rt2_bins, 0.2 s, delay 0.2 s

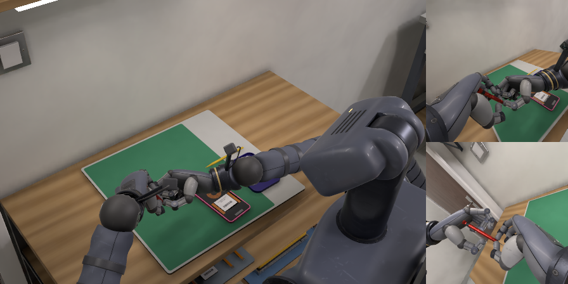R 481 29 929, 0 98 -22, 100 0 -1, 0, tips 18 36 106, 19 53 108, 7 45 62, -10 43 56, -21 38 54. L 483 29 950, -7 -51 -86, -86 47 -21, 13, tips 17 -28 106, 17 -67 107, 6 -44 74, -10 -40 66, -21 -39 60. Base. Camera -82 562 1796, 46 -59 -66, -78 -63 2

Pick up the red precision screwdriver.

0 128 128 128 128 128 128 254 128 128 128 128 128 128 128 128 128 128 128 128 128 128 128 128 127 127 128 128 128 221 128 128 128 128 128 128 128 128 128 128 128 128 128 128 128 128 128 128
